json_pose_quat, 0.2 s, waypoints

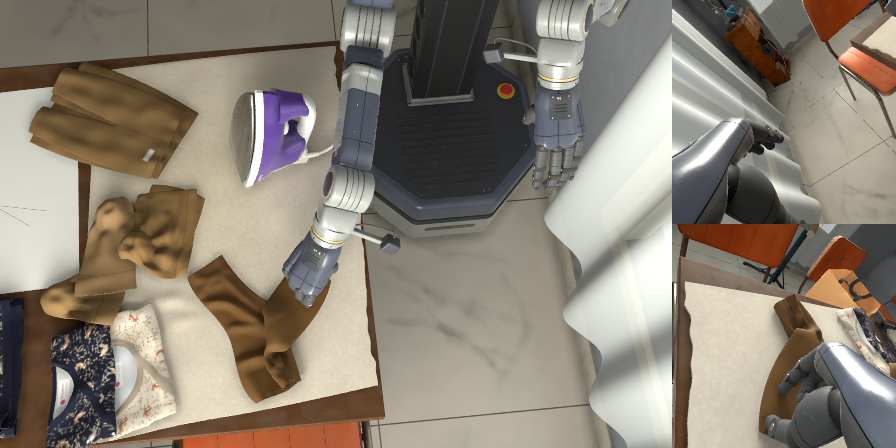R 580 -380 19, 3 -2 -100, 78 -63 3, 14, tips 15 26 124, 15 67 125, 6 43 74, -10 40 66, -21 39 59. L 428 -4 199, 0 0 -100, -100 0 0, 96, tips 15 12 123, 21 -106 124, 4 -106 125, -13 -107 122, -28 -104 102. Camera 946 -378 1320, -35 3 -94, 9 100 0
{"right": {"position": [0.580, -0.380, 0.019], "rotation": [0.013, 0.903, 0.429, 0.008], "gripper": 0.014, "thumb": [0.015, 0.026, 0.124], "index": [0.015, 0.067, 0.125], "middle": [0.006, 0.043, 0.074], "ring": [-0.010, 0.040, 0.066], "little": [-0.021, 0.039, 0.059]}, "left": {"position": [0.428, -0.004, 0.199], "rotation": [0.000, 0.707, -0.707, -0.001], "gripper": 0.096, "thumb": [0.015, 0.012, 0.123], "index": [0.021, -0.106, 0.124], "middle": [0.004, -0.106, 0.125], "ring": [-0.013, -0.107, 0.122], "little": [-0.028, -0.104, 0.102]}}

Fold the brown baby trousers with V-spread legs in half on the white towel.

{"right": {"gripper": 0.013, "thumb": [0.015, 0.029, 0.124], "index": [0.015, 0.066, 0.125]}}
